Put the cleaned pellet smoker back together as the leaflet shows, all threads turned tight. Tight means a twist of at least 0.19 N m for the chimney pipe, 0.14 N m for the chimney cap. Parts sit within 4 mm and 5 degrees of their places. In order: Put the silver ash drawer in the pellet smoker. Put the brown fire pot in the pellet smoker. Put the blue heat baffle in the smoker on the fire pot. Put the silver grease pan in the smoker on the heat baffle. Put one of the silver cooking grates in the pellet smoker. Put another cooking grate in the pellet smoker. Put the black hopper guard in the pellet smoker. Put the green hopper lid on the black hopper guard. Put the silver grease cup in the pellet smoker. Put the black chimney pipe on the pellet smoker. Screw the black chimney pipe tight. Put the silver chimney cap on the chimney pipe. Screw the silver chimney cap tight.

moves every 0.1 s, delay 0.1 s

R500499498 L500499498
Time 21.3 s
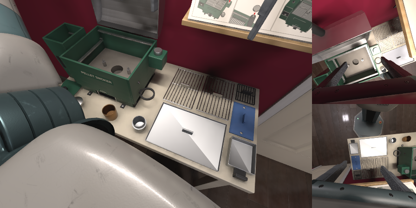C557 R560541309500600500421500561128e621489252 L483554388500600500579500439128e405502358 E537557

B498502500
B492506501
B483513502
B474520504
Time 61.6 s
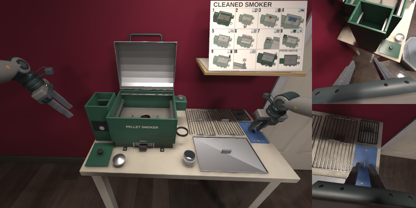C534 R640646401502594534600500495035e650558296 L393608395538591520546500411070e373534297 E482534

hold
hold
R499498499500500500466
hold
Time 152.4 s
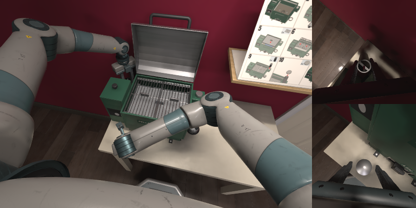C555 R466686316490594533596500529088e551602317 L455670410500600500581500559044e409560352 E512555

L500491499500500500490e502494501
L500478498
L497460496
L492444491
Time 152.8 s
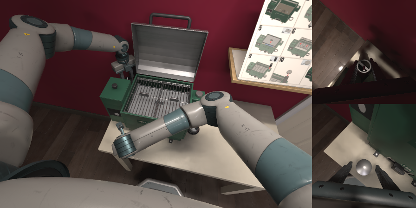C555 R466686316490594533596500529088e551602317 L455667410501600500581499559044e409558352 E512555

L485434486
L482429482
L482427479e467458484
L485426478e471457483
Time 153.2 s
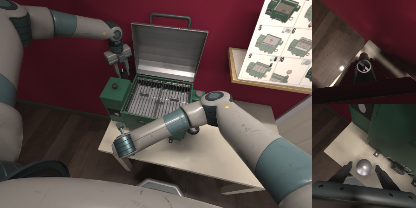C555 R466685316490594533596500529088e551602317 L451650407501600501581499559044e399546349 E512555

L490426477
L497426477500501501500
L507427476
L518428476
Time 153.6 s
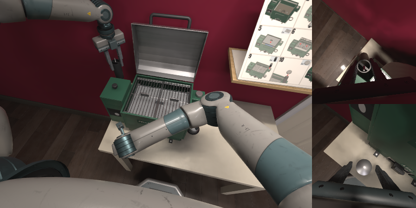C555 R466686316490594533596500529088e551602317 L448625400500600501581499559044e390532343 E512555

L531434476499502500500e509467497
L543441476e520468502
L554453475499502500500e530470507
L562465473500502500500
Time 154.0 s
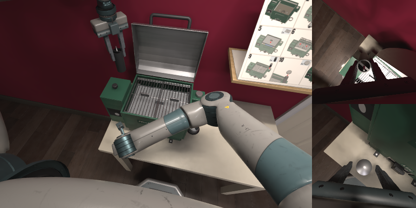C555 R466686316490594533596500529088e551602317 L457605393500600500582500557044e390521341 E512555

L567479472
L570492470500502500500
L571501470
L571509470e553497517
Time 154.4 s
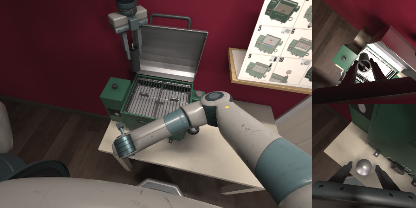C555 R466686316490594533596500529088e551602317 L478598384500600501583500556044e402515344 E512555

L570513471500501500500e556499516
L571515472500502500500e559502515
L571516473e561507514
L572515475e565509512
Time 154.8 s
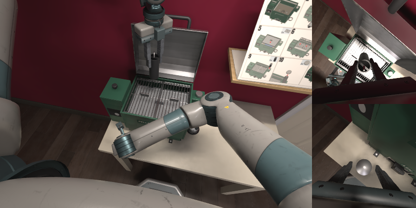C555 R465686316490594533596500529088e550602317 L499603375499600500584500555044e419514349 E512555

L572515477500501499500e566510509
L573514479e568509505
L574513481
L574513483
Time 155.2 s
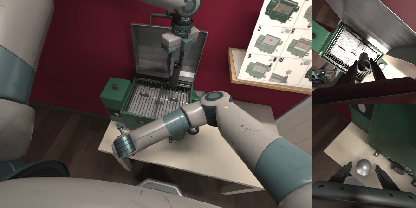C555 R465686316490594533596500529088e550602317 L522608369500600500584500554044e440516352 E512555

L570512487
L564512490
L552510493
L539508495
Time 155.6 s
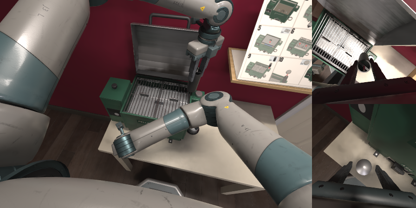C555 R465686316490594533596500529088e550602317 L544612365500600500584500554044e461520351 E512555

R500499499 L525505497
L514502498
L506500499
hold
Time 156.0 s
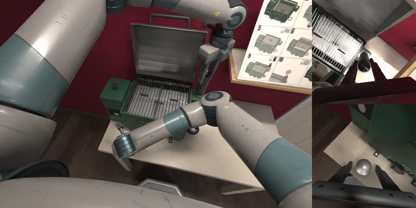C555 R465686316490594533596500529088e550602317 L552614364500600500584500554044e471524350 E512555

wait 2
L499502499500501500500
L499506500
L499510500
L499510500
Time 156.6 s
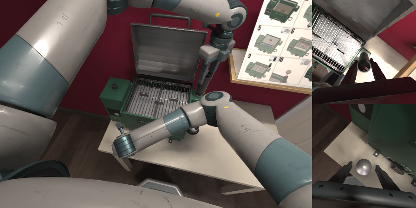C555 R465686316490594533596500529088e550602317 L552615364500600500585500553044e471525350 E512555

L500510499
L500509499
hold
hold
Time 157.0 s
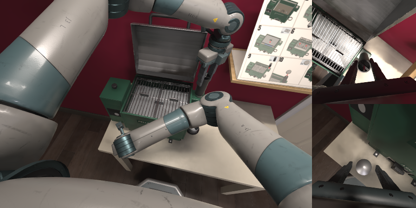C555 R465686316490594533596500529088e550602317 L552619364500600500585500553044e472527350 E512555

hold
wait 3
L499500499
hold
hold
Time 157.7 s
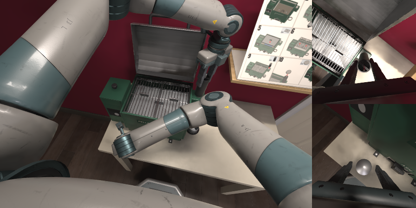C555 R465686316490594533596500529088e550602317 L552620364500600500585500553044e472528351 E512555

hold
hold
L500501499
L500503499
L500506499
